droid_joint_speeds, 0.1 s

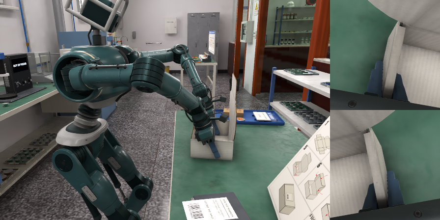R joints 99 26 -124 97 -114 53 -95, 538 -120 24, 42 0 -91, -1 -100 0, 10. L joints 99 25 -124 96 68 -52 82, 542 116 23, 41 0 -91, -1 -100 0, 10. Torso joints 359. Base. Camera 509 -1020 478, -18 94 -30, 98 18 -2

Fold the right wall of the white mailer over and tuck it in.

[0.00, 0.00, 0.00, 0.00, 0.00, 0.00, 0.00, 0.92, 0.00, 0.00, 0.00, 0.00, 0.00, 0.00, 0.00, 0.92, 0.000, 0.000, 0.000, 0.00]
